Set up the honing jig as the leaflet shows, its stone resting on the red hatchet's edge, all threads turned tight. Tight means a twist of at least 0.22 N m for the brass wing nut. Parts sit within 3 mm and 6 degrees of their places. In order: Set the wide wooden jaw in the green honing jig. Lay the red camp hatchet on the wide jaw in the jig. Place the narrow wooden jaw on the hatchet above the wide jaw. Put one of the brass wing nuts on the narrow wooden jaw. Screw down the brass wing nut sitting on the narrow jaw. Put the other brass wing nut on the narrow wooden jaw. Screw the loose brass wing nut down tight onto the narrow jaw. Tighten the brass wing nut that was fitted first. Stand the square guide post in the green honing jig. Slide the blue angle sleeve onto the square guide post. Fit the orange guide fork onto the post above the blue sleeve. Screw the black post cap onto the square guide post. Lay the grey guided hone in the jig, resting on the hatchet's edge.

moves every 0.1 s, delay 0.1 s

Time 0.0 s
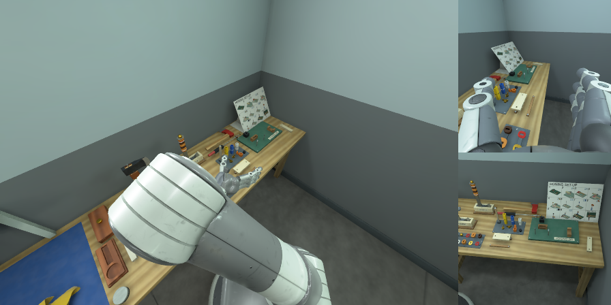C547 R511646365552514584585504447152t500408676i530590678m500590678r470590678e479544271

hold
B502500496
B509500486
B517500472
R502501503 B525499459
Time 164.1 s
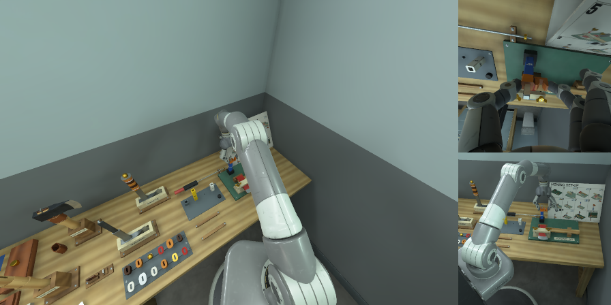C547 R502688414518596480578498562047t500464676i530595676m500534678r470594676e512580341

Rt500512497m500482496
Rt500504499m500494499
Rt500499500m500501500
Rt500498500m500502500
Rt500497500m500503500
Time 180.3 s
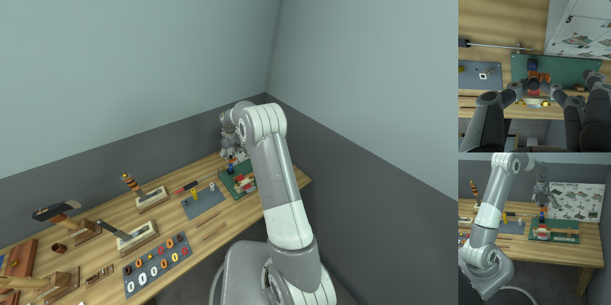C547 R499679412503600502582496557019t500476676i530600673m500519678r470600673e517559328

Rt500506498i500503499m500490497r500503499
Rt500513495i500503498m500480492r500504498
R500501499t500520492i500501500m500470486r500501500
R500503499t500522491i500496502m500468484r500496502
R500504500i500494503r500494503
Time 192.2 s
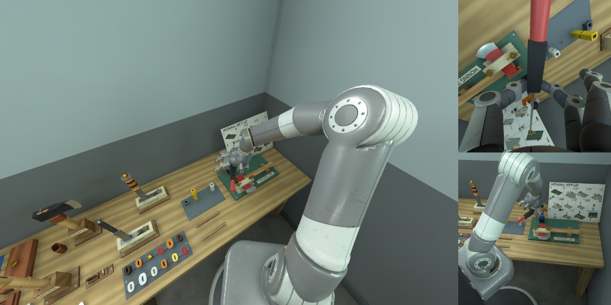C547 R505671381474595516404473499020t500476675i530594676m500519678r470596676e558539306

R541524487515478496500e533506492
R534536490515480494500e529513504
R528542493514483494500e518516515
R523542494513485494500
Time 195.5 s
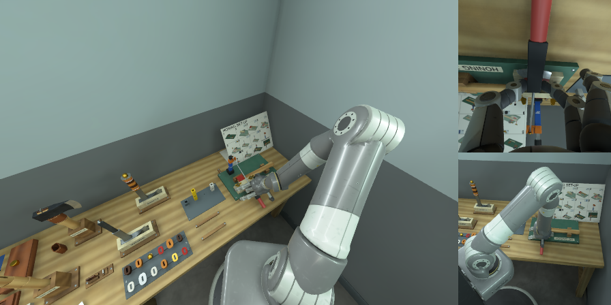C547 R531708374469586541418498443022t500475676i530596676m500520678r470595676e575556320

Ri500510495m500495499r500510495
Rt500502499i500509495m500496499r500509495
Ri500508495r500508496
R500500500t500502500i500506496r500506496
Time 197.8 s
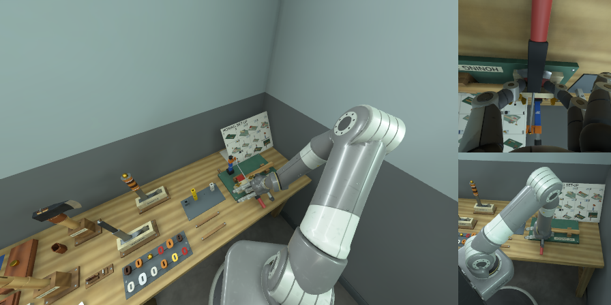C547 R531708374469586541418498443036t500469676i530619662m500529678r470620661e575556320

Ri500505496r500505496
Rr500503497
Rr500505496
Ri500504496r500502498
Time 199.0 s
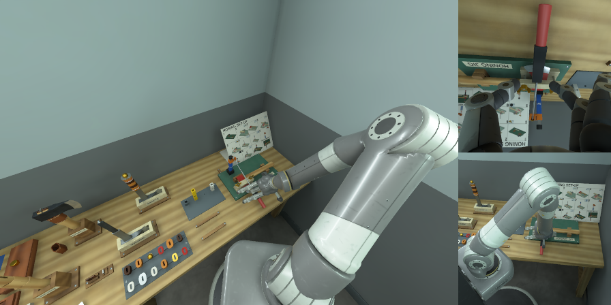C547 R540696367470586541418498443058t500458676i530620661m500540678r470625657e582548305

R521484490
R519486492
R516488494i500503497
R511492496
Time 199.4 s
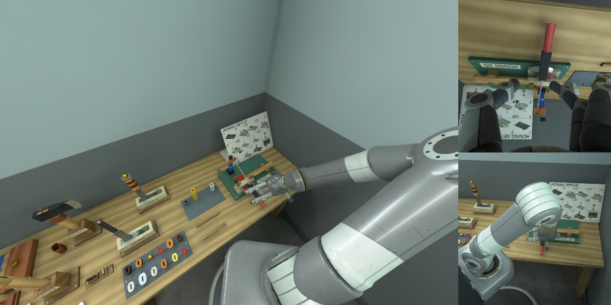C547 R549689363470586541418498443059t500458676i530619662m500540678r470625657e593547289

R505496498i500503497
Ri500503497
Ri500503497
hold
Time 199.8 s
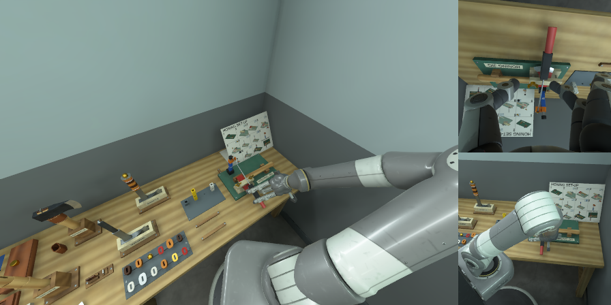C547 R551688362469586541418498443059t500458676i530616664m500540678r470625657e598548282

Ri500505496
hold
R500501500
R500502500i500505496
Ri500504496
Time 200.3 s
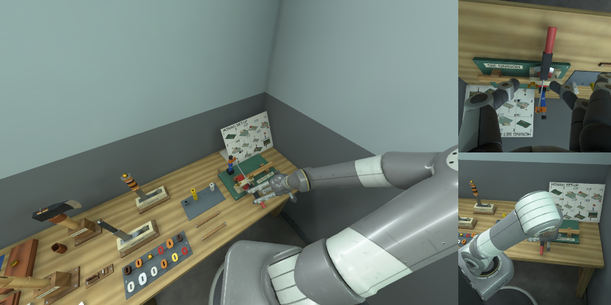C547 R551688362469586541418498443059t500458676i530620661m500540678r470625657e598548283

hold
Ri500504496
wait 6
Ri500505496
hold
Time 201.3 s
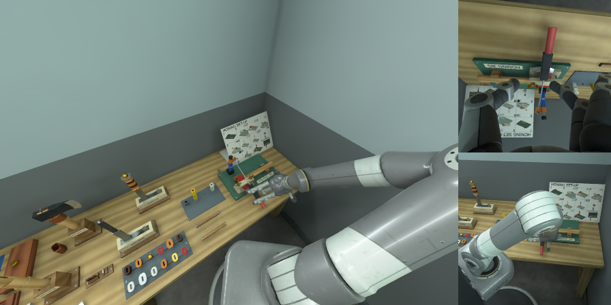C547 R551688362469586541418498443059t500458676i530621660m500540678r470625657e598548283

Ri500503497
hold
hold
hold
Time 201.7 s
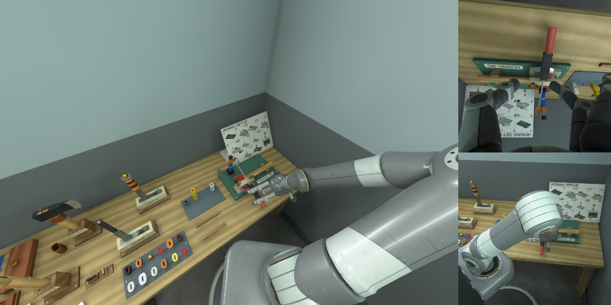C547 R551688362469586541418498443059t500458676i530625657m500540678r470625657e598548283

hold
hold
hold
hold
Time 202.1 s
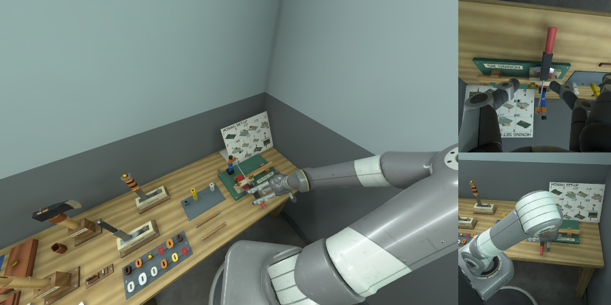C547 R551688362469586541418498443059t500458676i530625657m500540678r470625657e598548283

done
